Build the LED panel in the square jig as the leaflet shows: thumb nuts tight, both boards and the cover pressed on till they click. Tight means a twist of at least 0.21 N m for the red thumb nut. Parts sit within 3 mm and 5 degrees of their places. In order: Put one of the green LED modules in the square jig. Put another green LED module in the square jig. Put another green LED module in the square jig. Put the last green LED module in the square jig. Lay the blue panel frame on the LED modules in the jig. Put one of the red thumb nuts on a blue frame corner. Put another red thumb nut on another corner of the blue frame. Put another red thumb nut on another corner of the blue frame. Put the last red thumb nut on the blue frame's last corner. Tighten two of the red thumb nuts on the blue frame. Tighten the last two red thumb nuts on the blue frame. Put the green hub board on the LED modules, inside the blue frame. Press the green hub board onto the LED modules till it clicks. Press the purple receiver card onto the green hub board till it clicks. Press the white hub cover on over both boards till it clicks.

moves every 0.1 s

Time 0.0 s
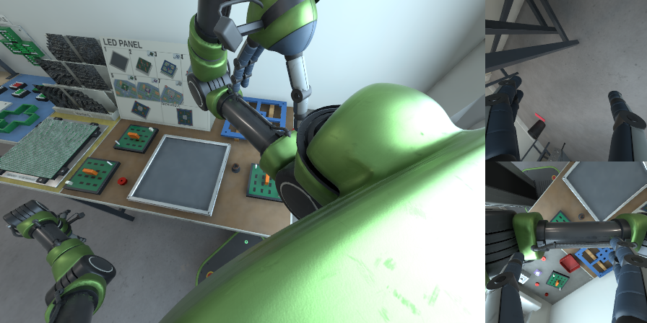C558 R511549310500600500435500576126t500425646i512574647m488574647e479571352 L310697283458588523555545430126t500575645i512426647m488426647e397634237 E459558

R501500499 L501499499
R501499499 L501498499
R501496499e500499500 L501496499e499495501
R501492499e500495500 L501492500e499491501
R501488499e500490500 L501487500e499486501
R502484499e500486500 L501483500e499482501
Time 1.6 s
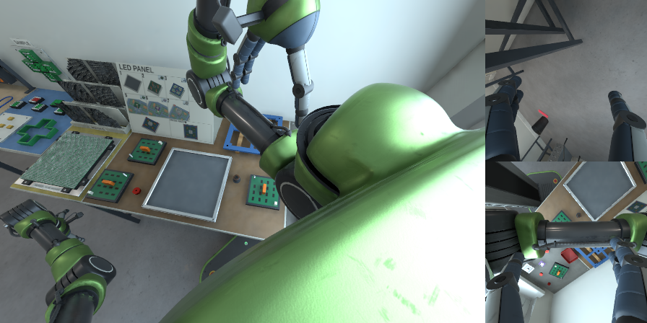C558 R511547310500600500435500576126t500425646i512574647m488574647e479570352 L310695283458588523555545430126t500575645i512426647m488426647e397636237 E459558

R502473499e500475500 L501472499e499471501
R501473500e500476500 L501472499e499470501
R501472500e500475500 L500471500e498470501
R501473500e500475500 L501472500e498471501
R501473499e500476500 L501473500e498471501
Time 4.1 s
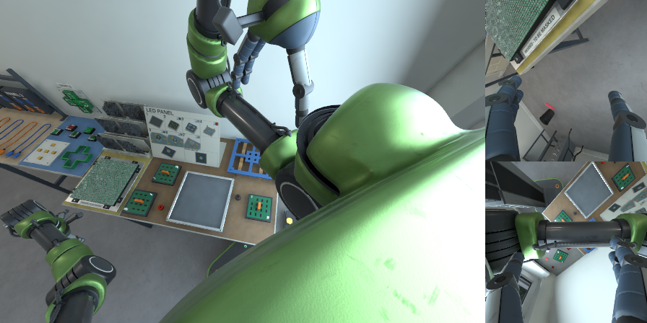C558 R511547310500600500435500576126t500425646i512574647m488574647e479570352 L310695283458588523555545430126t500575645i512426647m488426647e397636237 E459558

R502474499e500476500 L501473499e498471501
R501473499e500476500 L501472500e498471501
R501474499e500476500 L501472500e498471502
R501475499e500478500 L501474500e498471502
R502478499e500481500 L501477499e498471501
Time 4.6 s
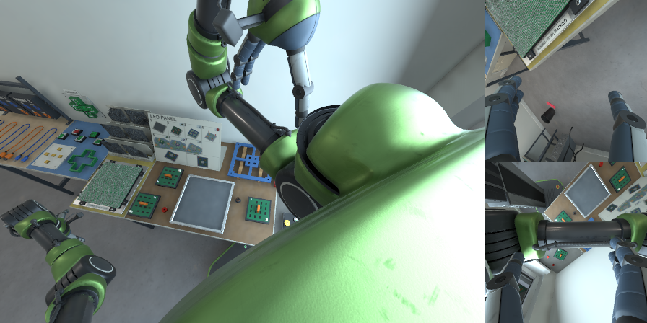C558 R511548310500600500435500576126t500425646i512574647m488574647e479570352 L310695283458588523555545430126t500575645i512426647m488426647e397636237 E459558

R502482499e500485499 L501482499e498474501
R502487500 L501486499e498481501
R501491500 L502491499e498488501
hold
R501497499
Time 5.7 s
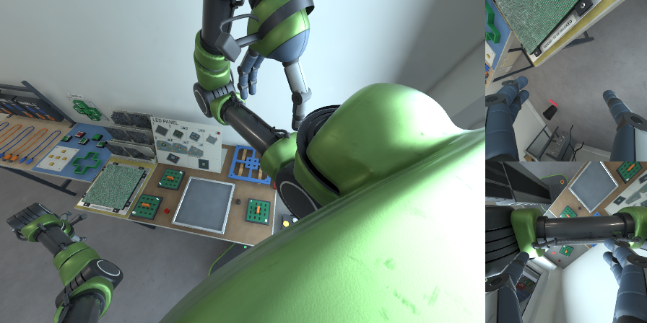C558 R514554313510599495440510579111t500435646i512563647m488563647e482581353 L312697282453585526555551434111t500565646i512437647m488437647e403640234 E459558

R537543517486516467500t500511500i500489500m500489500 L528499483512486511500t500489500i500511500m500511500
R542540512485516465500t500511500i500489500m500489500 L526499484513482509500t500489500i500511500m500511500
R546533505484513463500t500512500i500488500m500488500 L524499485513480506500t500489500i500511500m500511500
R547526501484511462500t500511500i500489500m500489500 L524500485513479504500t500489500i500511500m500511500
R547517497483508462500t500511500i500489500m500489500 L525500484512479502500t500489500i500511500m500511500
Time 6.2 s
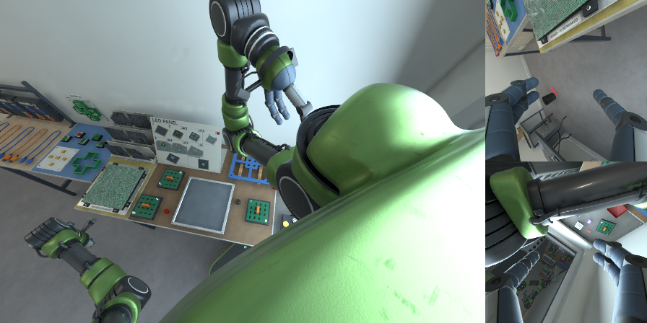C558 R531569317552579469473550582079t500451646i512548647m488548647e499619344 L321697275437573526561567458080t500549646i512452647m488452647e420651223 E459558

R547509496483505462500t500512500i500488500m500488500 L526500483512479501500t500489500i500511500m500511500
R546501497482501462500t500512500i500488500m500488500 L525499484512479500500t500489500i500512500m500512500
R544494499481498462500t500501500i500499500m500499500 L524499485512479499500t500497500i500502500m500502500
R540487503480495463500t500511498i500491499m500491499 L523499485512478498500t500489498i500508499m500508499
R536481508480492464500t500504500i500496500m500496500 L522500485512478497500t500497500i500504500m500504500
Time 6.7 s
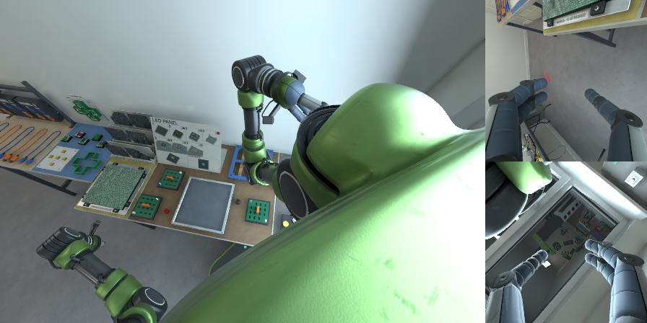C558 R550569316582531452510574566057t500463646i512537647m488537647e517644324 L331697269430570517569572490056t500537646i512464647m488464647e431656216 E459558

R531477515479488465500t500511498i500491499m500491499 L522500485511478496500t500489498i500509499m500509499
R527476522478485467500t500524493i500480496m500480496 L523500486511479495500t500476492i500520495m500520495
R521476531477481469500t500499500i500499500m500499500 L523499486511479495500t500494499i500504499m500504499
R517478538476479471500 L523499485511479495500t500506502i500496501m500496501
R511481546476476474500 L523499485510478494500
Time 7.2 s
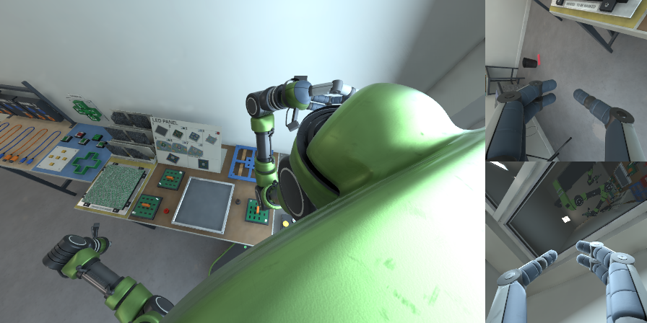C558 R561558326593477470535581546035t500474644i512526646m488526646e528655302 L340697263431572507571566523030t500523643i512475645m488475645e439658211 E459558

R507485551475474476500i500505501m500505501 L523499485510478494500t500509502
R501491557475472479500 L523500485510479493500
R496498560474471482500 L523499485510479493500
R491505563473470485500 L522499485510479492500
R487512564472470487500 L522499485510479492500
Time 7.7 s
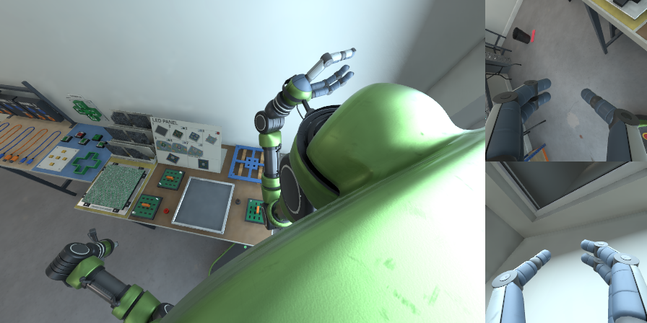C558 R561553348585449513545583534045t500468645i512530647m488530647e533658286 L349697258437577498567555550045t500532645i512469647m488469647e446659207 E459558

R482521564469472488500 L522499485509479491500
R479529562467476488500 L522499485509479491500
R477536557464480487500 L521499485509479491500
R476542553463484486500 L521499485509479490500
R475549548462487485500 L521499485509479490500
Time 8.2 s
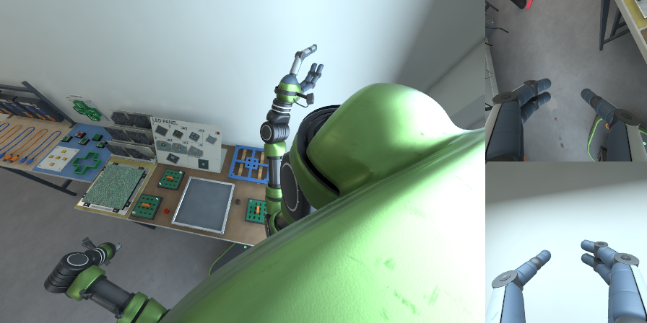C558 R552565378560456567553585508045t500468645i512531647m488531647e534659275 L358697251450586491552538577045t500532645i512469647m488469647e452659204 E459558

R474554543461489484500 L521499486509479490500
R474561537461489484500 L520500486508479490500
R474565532461488484500 L519499486508479489500
R474570525462487485500 L519499486508480489500
R474573518462485487500 L518499486508480489500
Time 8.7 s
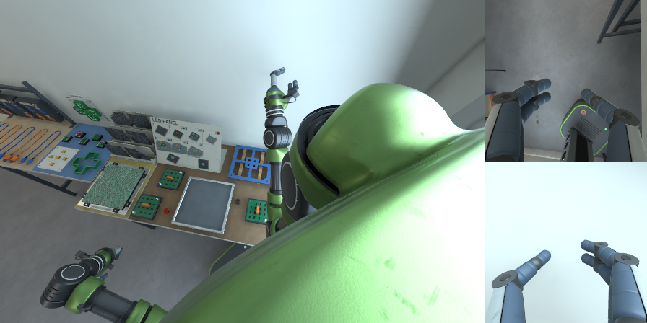C558 R540591394541488591571566477045t500468645i512531647m488531647e534658269 L367697246467594490531521593045t500532645i512469647m488469647e457658202 E459558

R473576510461484492500 L518500486508480489500
R472578502461482496500 L518500486508480489500
R471578493461482501500 L518499487508480488500
R471577484460483504500 L517499487507479488500
R472575474460484505500 L516499488507479488500
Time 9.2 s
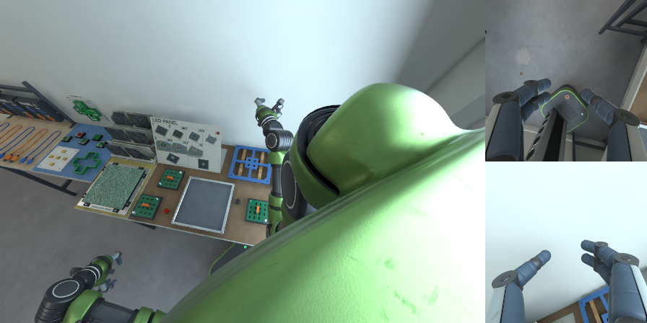C558 R528624396518537591582546465045t500468645i512531647m488531647e534658266 L374697241485599493505507600045t500532645i512469647m488469647e462658201 E459558

R474572465459485505500 L515499489507480488500
R477568456459486505500 L512500490506483490500
R480563449458487504500 L510500492505487492500
R484557442458488502500 L506500495503492495500
R488551436458489500500
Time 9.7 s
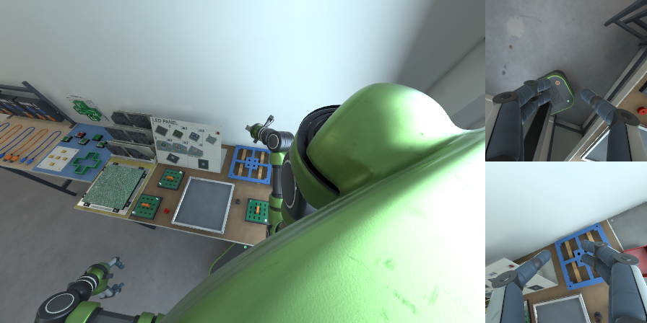C558 R518651380501578562586531460046t500468645i512531647m488531647e534658265 L379697238499600499484500599045t500532645i512469647m488469647e465658201 E459558

R493544430458489498500
R498537428458490497500
R502527436464492497500
R505517448471494496500
R504509467482496497500
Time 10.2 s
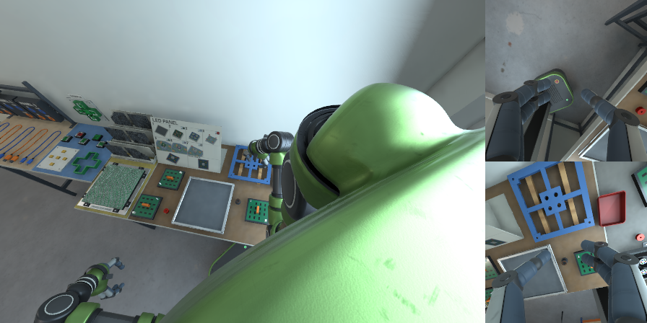C558 R516668350499600508593504462046t500468645i512531647m488531647e534658265 L379697237500600500482500598045t500532645i512469647m488469647e465658202 E459558

R503503483
hold
hold
hold
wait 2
L501499499
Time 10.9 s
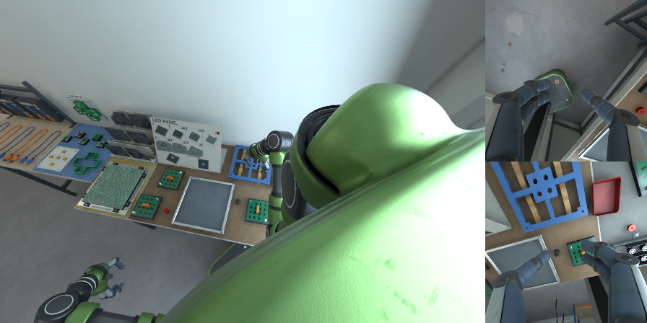C558 R517669346500600500593500464046t500468645i512531647m488531647e534658266 L379697237500600500482500598045t500532645i512469647m488469647e465658202 E459558

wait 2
L501499499 E508500
E532502
E566503
E597505
E616506
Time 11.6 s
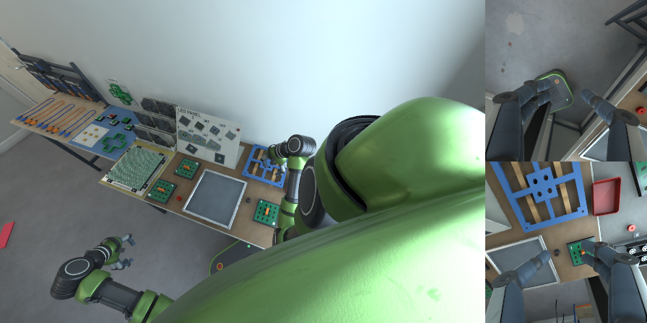C559 R542669340500600500583500444046t500468645i512531647m488531647e541658258 L384696264500600500504500600045t500532645i512469647m488469647e459657210 E472559

E617506
E599505
E566504
hold
hold
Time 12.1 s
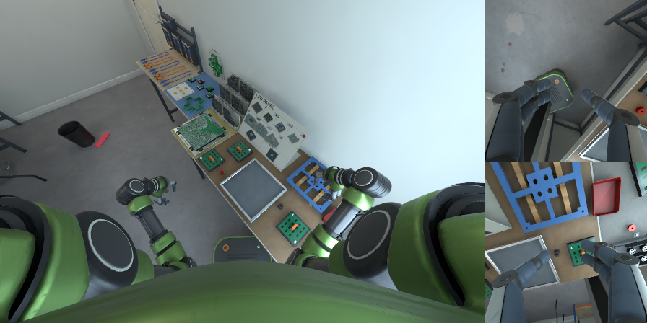C560 R586669310500600500550500413046t500468645i512531647m488531647e548657237 L410696313500600500548500588045t500532645i512469647m488469647e454657231 E498560

hold
hold
hold
hold
L504501505500501500500t500498500i500502500m500502500
L509502513500502500500t500496499i500503499m500503499
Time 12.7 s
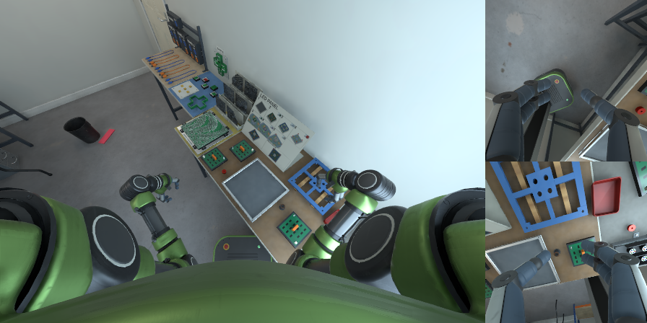C560 R588669308500600500547500412046t500468645i512531647m488531647e548657236 L413696316500600500551500586044t500531645i512470647m488470647e454657232 E500560

L519505528500504500500t500499500i500502500m500502500
L527508542500506500500t500494499i500505499m500505499
L536510556501508500500t500501501i500500501m500500501
L541511564501510500500
L544511568501511500500
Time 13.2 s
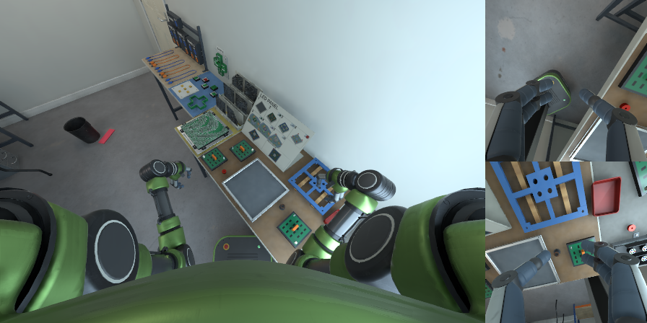C560 R588668308500600500547500412046t500468645i512531647m488531647e548657236 L425700336500600500559500580041t500529646i512472647m488472647e447658241 E500560

L545512570501511500500i500499500m500499500
L546511570501510500500
L546511570501510499500
L545511568501510499500
L543511565501510499500
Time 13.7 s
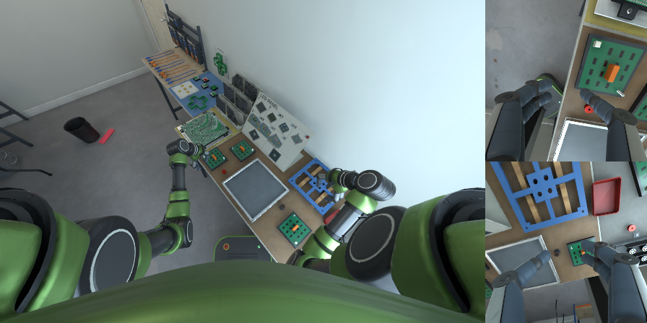C560 R588669308500600500547500412046t500468645i512531647m488531647e548657236 L442705362500600499570501572042t500530646i512471647m488471647e442656264 E500560

L538509558501509500500
L531507549501508500500
L523505537
L516503525501504500500
L509501513
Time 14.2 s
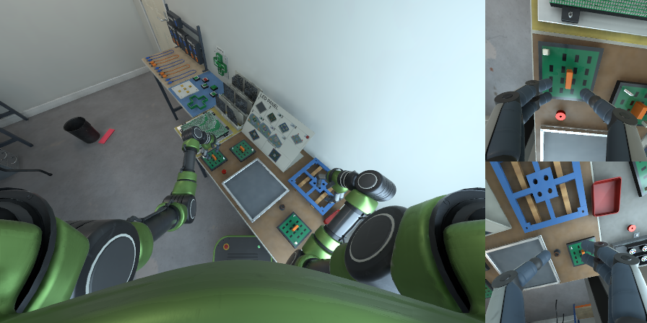C560 R588669307500600500547500412046t500468645i512531647m488531647e548657235 L455708381499600500577501564042t500530646i512471647m488471647e444649283 E500560

L504500505
hold
hold
hold
L499507499500500499500t500494500i500505500m500505500
L498515499
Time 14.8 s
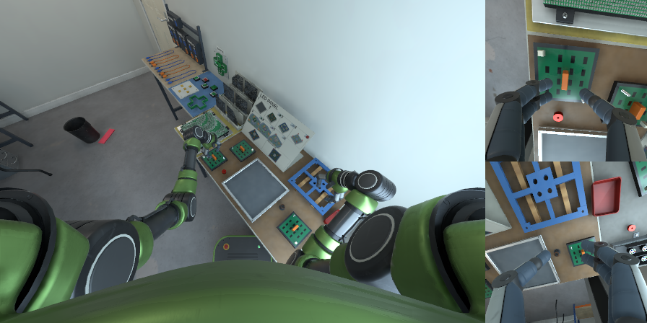C560 R588669307500600500547500412046t500468645i512531647m488531647e548657235 L455709383500600500577500564038t500528646i512473647m488473647e444649285 E500560

L497523499t500494500i500505500m500505500
L497528499t500494500i500505500m500505500
L498527499t500494500i500505500m500505500
L499522499t500494500i500505500m500505500
L500514499t500494500i500505500m500505500
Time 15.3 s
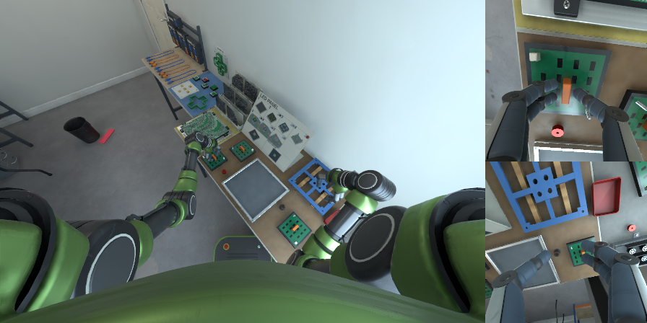C560 R588669307500600500547500412046t500468645i512531647m488531647e548657235 L455720383500600500577500564022t500519646i512480647m488480647e444648286 E500560

Lt500494500i500505500m500505500
Lt500494500i500505500m500505500
Lt500494500i500505500m500505500
Lt500497500i500505500m500505500
Lt500500499i500505500m500505500
Lt500492497i500506498m500506498
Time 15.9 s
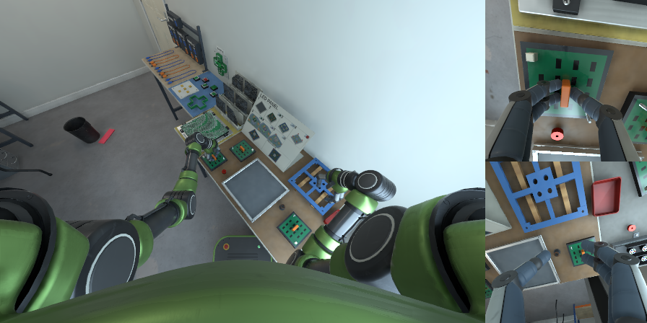C560 R588669307500600500547500412046t500468645i512531647m488531647e548657235 L455721383500600500577500564009t500513646i512487647m488487647e444648287 E500560

Lt500477488i500516493m500516493
Lt500465478i500525487m500525487
Lt500464474i500528484m500528484
Li500529484m500529484
Lt500465476
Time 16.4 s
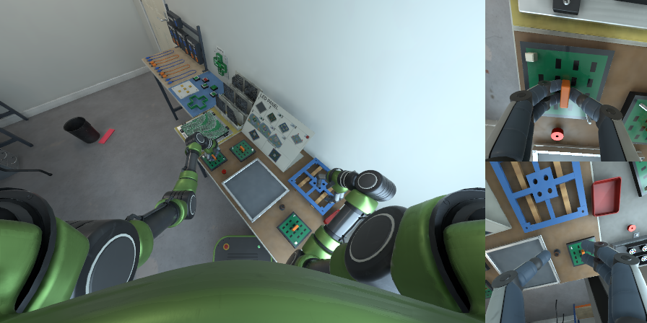C560 R588669307500600500547500412046t500468645i512531647m488531647e548657235 L455721382500600500577500564005t500510644i512488646m488488646e443648286 E500560

hold
hold
L500491499
L500480499
L501463498500501499500
L505451493500504499500
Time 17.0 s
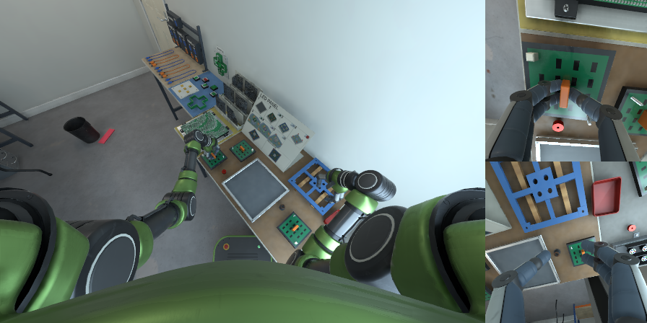C560 R588669307500600500547500412046t500468645i512531647m488531647e548657235 L455714382501600500578499563005t500510644i512488646m488488646e444648285 E500560

L515449481501512500500
L528456466501520501500
L541471450501530501500
L551485439501537501500
L556495433501541502500t500466477
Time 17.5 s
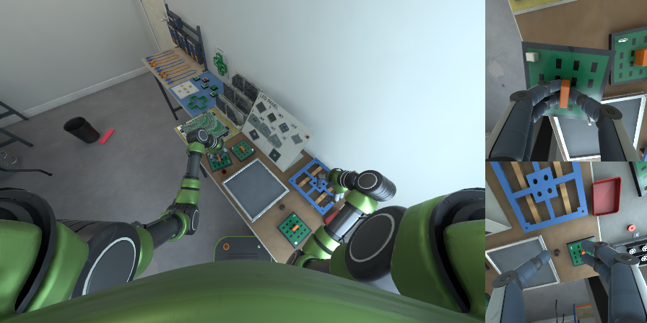C560 R588669307500600500547500412046t500468645i512531647m488531647e548657235 L469700366500600502594500533005t500510644i512488646m488488646e446653275 E500560

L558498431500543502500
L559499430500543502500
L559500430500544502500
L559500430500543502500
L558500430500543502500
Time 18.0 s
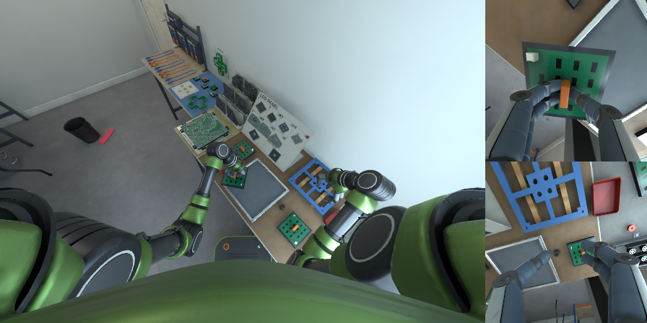C560 R588669307500600500547500412046t500468645i512531647m488531647e548657236 L493700339497600504596504473005t500510644i512488646m488488646e450656261 E500560

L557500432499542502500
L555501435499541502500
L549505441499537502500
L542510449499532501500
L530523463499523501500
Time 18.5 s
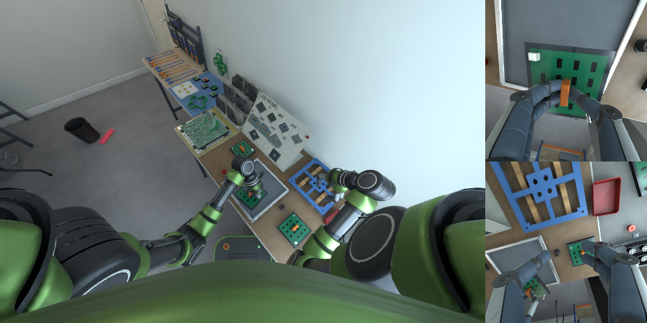C560 R588669308500600500547500412046t500468645i512531647m488531647e548657236 L513702315496600506570507429000t500502641i512494644m488494644e452657255 E500560

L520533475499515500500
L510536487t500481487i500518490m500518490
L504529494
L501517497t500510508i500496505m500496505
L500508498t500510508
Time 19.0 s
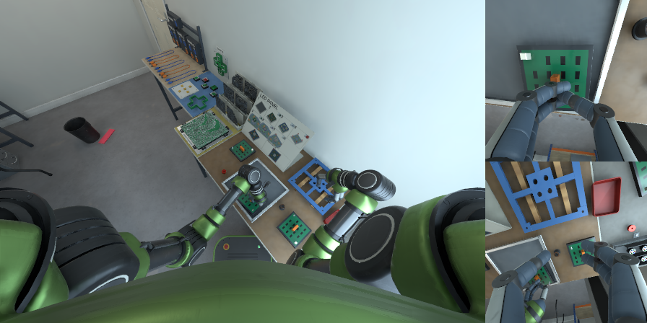C560 R588669308500600500547500412046t500468645i512531647m488531647e548657236 L517713311497600505563506422000t500497640i512497644m488497644e453657254 E500560

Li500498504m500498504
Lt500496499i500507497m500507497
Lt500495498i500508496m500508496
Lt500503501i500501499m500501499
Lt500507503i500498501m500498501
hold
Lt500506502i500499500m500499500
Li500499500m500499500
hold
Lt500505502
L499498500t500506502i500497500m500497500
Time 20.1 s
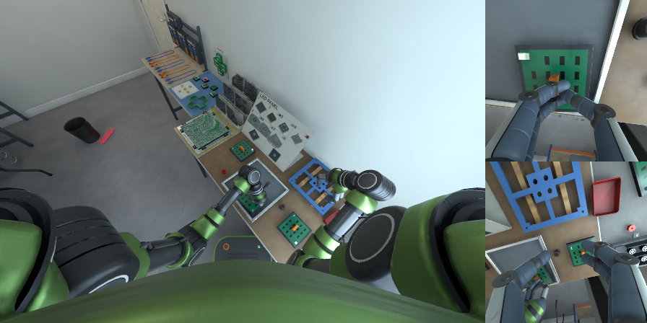C560 R588669308500600500547500412046t500468645i512531647m488531647e548657236 L517714311497600505563506422000t500499641i512497646m488497646e453657254 E500560

L498494502499498500500t500515504i500489502m500489502
L496489505497496501500t500527504i500478502m500478502
L493483509495494501500t500533504i500474502m500473502
L492480511493493502500i500480500m500478500
L493481510494494502500t500511500
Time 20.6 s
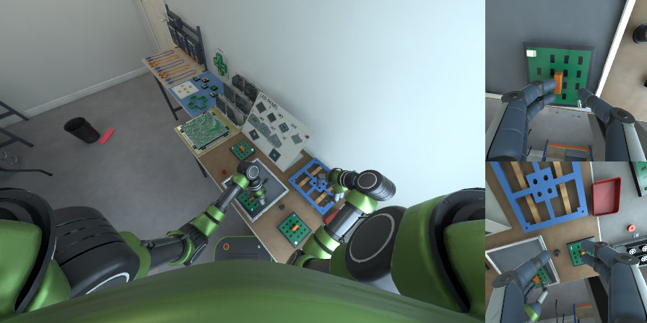C560 R588669308500600500547500412046t500468645i512531647m488531647e548657236 L515709313496600500567503426038t500529645i512474648m488474648e454657257 E500560

L494485507495495501500t500503500m500496500
Li500499500
L498495501t500499500m500501500
hold
Lm500501499
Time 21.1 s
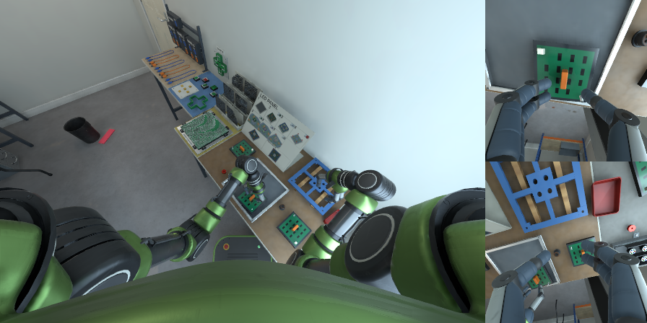C560 R588669308500600500547500412046t500468645i512531647m488531647e548657236 L514705315495600496570500429045t500532645i512470647m488469647e455656259 E500560

Lt500499500i500501499
Li500503499m500503499
L499505500t500496500i500506499m500505500
L498512501500501501500t500495500
L497520501499502501500i500505500m500505500
L497526501t500496500i500505500m500505500
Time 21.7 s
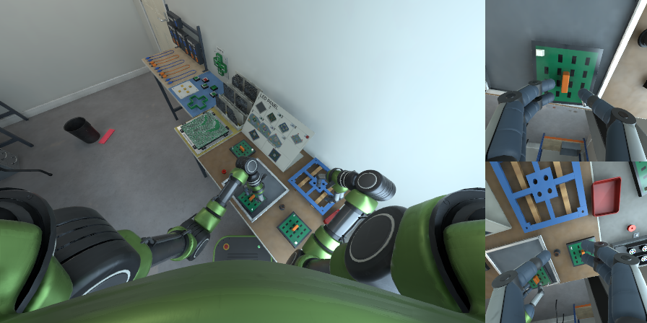C560 R588669308500600500547500412046t500468645i512531647m488531647e548657236 L513710316494600495569501428034t500526645i512476646m488475647e455656260 E500560

L497527501t500496500i500504500m500505500
L498524500t500496500i500505500m500505500
L499517500t500496500i500505500m500505500
L499509499t500496500m500505500
Lt500496500i500505500m500505500
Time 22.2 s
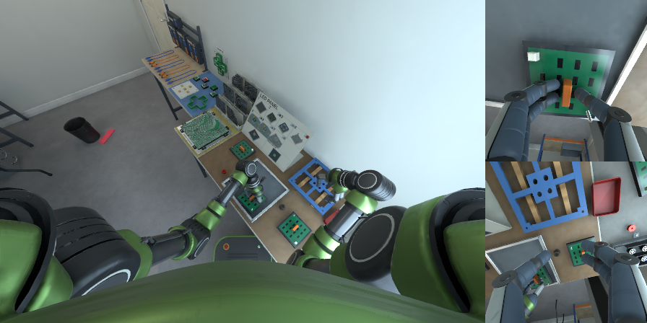C560 R588669308500600500547500412046t500468645i512531647m488531647e548657236 L513717316494600495569500428021t500521645i512482646m488483647e456656260 E500560

Lt500496500i500505500m500505500
Lt500496500m500505500
Lt500496500i500505500m500505500
Lt500496500i500505500m500505500
Lt500496500i500505500m500505500
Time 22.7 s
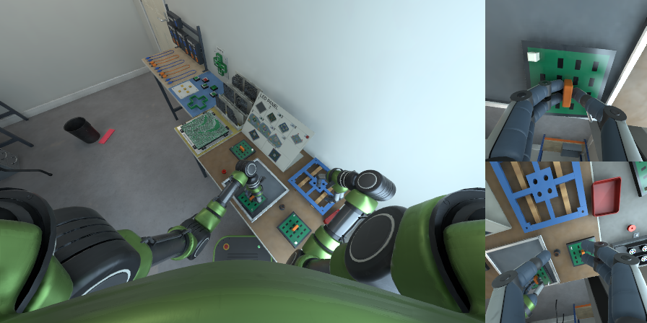C560 R588669308500600500547500412046t500468645i512531647m488531647e548657236 L513718316494600495569500428010t500516645i512488647m488489647e456656260 E500560

Lt500501500i500505500m500501500
Lt500491496i500507497m500508497
Lt500476487i500517491m500519490
Lt500465477i500526484m500528484
Lt500465477i500527484m500528483
